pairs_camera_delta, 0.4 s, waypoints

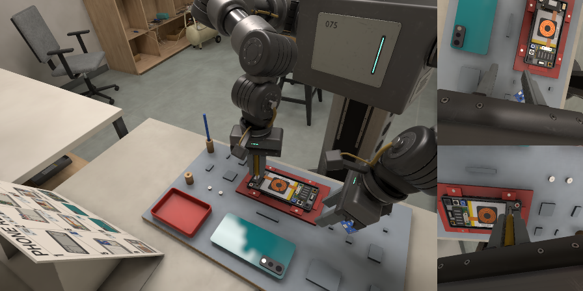R 94 61 627, 11 75 65, -96 -9 27, 14. L 214 131 507, -30 53 79, 54 -59 60, 42. Camera 552, -10 -75 -65

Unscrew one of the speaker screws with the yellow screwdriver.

R: position x=+2 y=+2 z=+2 rotation rx=-6.0 ry=-43.0 rz=-37.3 grip=-14 | L: position x=+0 y=+1 z=+0
